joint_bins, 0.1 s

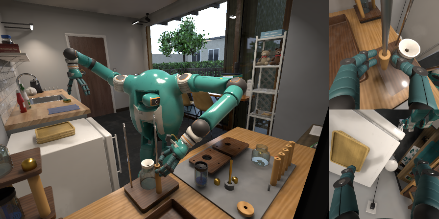R joints 75 126 -43 123 126 -99 -64, 249 -421 1158, 0 -1 -100, 0 100 -1, 126, tips 0 -75 146, 12 74 147, -12 74 147. L joints 71 79 -84 102 -48 21 -148, 522 214 905, 40 -66 -64, -87 -50 -3, 32, tips 0 25 146, 12 -24 146, -12 -24 147. Torso joints 479. Base. Camera 1037 424 1315, -91 -31 -28, -31 95 -5

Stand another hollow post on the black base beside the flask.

128 128 128 128 128 128 128 255 128 128 128 128 128 128 128 128 128 126 132 131 130 130 131 126 66 128 128 128 128 128 128 128 128 128 128 128 128 128
